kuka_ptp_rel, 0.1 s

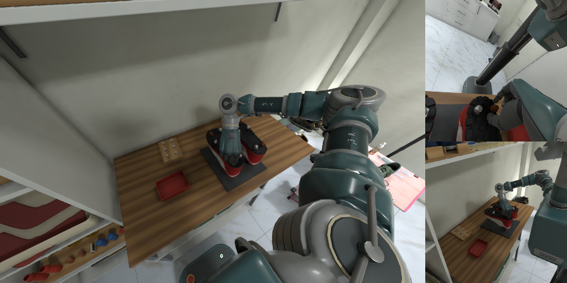R joints 95 69 -110 104 -59 93 62, 364 -280 194, -1 -1 -100, -86 51 1, 14, tips 16 26 125, 15 67 126, 6 43 74, -10 40 66, -21 39 60. Torso joints 728. Base. Head -30 49. Camera 120 -44 686, 57 -33 -76, -50 -87 0

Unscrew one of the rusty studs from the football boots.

PTP_REL {A1 -0.06, A2 0.54, A3 0.18, A4 0.21, A5 0.21, A6 -1.00, A7 1.57}
GRIP(4.4)
SET_thumb({thumb_x -0.1, thumb_y 1.1, thumb_z 0.0})
SET_index({index_x 0.0, index_y -1.2, index_z 0.1})
